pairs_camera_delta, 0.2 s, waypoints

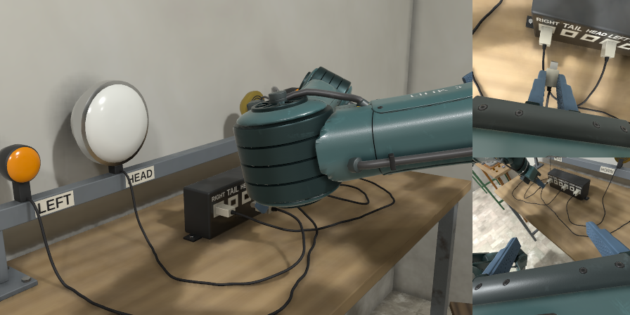R 465 -135 943, -83 55 -8, -26 -26 93, 110. L 52 72 841, -35 78 52, 64 -21 74, 19. Camera 361, -1 -97 -26

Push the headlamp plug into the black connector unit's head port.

R: position x=+0 y=+0 z=+0 | L: position x=+9 y=-11 z=+40 rotation rx=+0.0 ry=-1.5 rz=-0.1 grip=-19
